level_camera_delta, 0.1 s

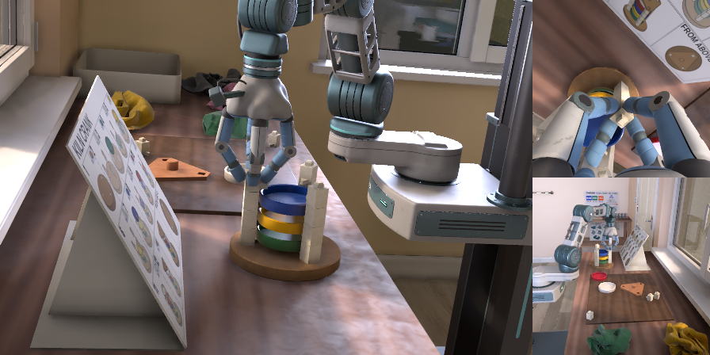R 12 362 1142, 0 100 0, -7 0 100, 19, tips 0 -18 158, 19 0 158, 0 21 158, -20 0 157. Camera 509, 3 31 95, 100 -9 0

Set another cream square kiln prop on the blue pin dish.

R500493500500500500504t500497500i503500500m500503500r497500500
